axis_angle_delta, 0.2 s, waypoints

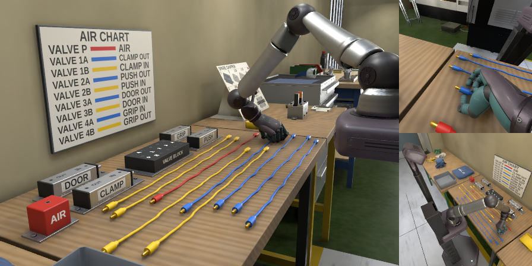R 420 -285 -3, 0 -48 -87, -100 0 0, 14, tips 17 27 106, 17 68 108, 6 44 74, -10 40 66, -21 39 60. Base. Camera 47 1049 366, 46 -86 -24, -89 -47 -2

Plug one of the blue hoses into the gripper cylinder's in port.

position: 0.0 0.0 -0.3; gripper: 1.4; thumb: 0.0 0.0 0.0; index: 0.0 -0.1 0.0; middle: 0.0 0.0 0.0; ring: 0.0 0.0 0.0; little: 0.0 0.0 0.0
base: 0.0 0.0 0.0
